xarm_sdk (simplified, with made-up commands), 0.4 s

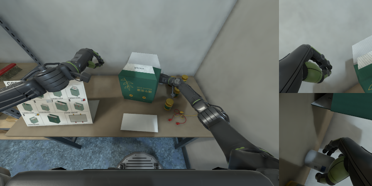R 738 -199 830, 85 -15 -51, 18 98 0, 55, tips 15 11 124, 24 82 126, 6 81 125, -10 40 67, -21 39 60. L 523 199 1128, 66 -27 -70, -70 11 -70, 0, tips 15 -41 124, 24 -50 125, 7 -49 125, -10 -41 60, -21 -40 55. Base. Head 0 50. Camera 100 1 1391, 64 0 -77, 0 -100 0
right.set_servo_cartesian([738.4, -199.1, 830.0, 179.6, 59.7, 169.4])
right.set_gripper_position(487)
right.move_thumb(15.4, 11.5, 124.5)
right.move_index(23.6, 81.8, 125.7)
right.move_middle(5.9, 81.2, 125.2)
right.move_ring(-9.6, 40.0, 66.5)
right.move_little(-21.4, 38.9, 60.1)
left.set_servo_cartesian([522.7, 198.5, 1127.6, -135.1, -6.4, -105.6])
left.set_gripper_position(0)
left.move_thumb(15.5, -41.1, 123.9)
left.move_index(23.8, -50.0, 125.1)
left.move_middle(6.5, -49.4, 124.9)
left.move_ring(-10.0, -41.4, 60.2)
left.move_little(-21.4, -40.2, 54.6)
base.move(0.0, 0.0, 0.0)
head.move(-0.1, 49.9)

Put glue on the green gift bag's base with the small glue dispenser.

right.set_servo_cartesian([738.3, -199.2, 830.1, 179.6, 59.6, 169.4])
right.set_gripper_position(369)
right.move_thumb(15.4, 17.8, 124.5)
right.move_index(23.6, 73.4, 125.7)
right.move_middle(5.9, 73.0, 125.2)
right.move_ring(-9.7, 40.0, 66.6)
right.move_little(-20.9, 38.7, 59.8)
left.set_servo_cartesian([522.8, 198.7, 1127.5, -135.1, -6.5, -105.6])
left.move_thumb(15.5, -44.7, 122.8)
left.move_index(23.1, -47.7, 124.3)
left.move_middle(6.4, -48.1, 124.3)
left.move_ring(-10.1, -41.3, 60.2)
left.move_little(-21.0, -40.3, 54.2)
base.move(0.2, 0.1, 0.0)
head.move(0.0, 49.9)
